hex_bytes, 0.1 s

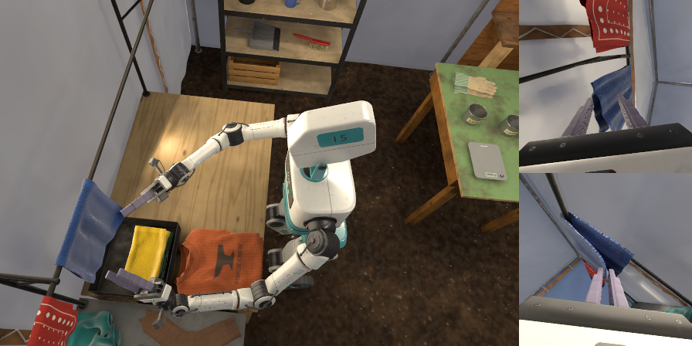R -375 1065 385, -55 -34 -76, -56 83 3, 13. L -376 1103 203, -66 -70 26, 72 -69 -3, 58. Base. Camera 2304, 5 89 45, 100 -6 0

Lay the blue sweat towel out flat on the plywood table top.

7FC80280D800800800F238008008008008008008A8800800800
